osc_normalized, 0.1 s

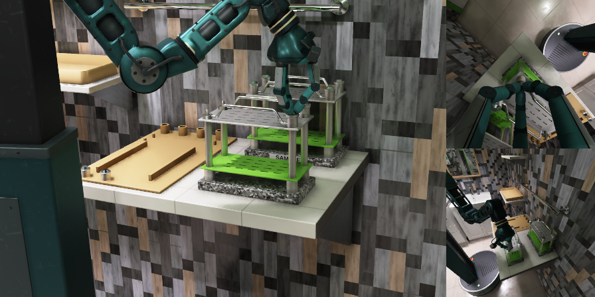R 255 -440 209, 0 -1 -100, -1 100 -1, 5, tips 0 -10 152, 11 6 152, -9 5 152. Base. Camera -945 -521 525, 93 18 -32, 18 -98 -3

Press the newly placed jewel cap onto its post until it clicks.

[0.001, -0.001, -0.015, 0.000, 0.000, 0.000, 1.00, 0.000, 0.021, -0.010, -0.012, -0.006, -0.015, 0.019, -0.012, -0.015, 0.000, 0.000, 0.000]
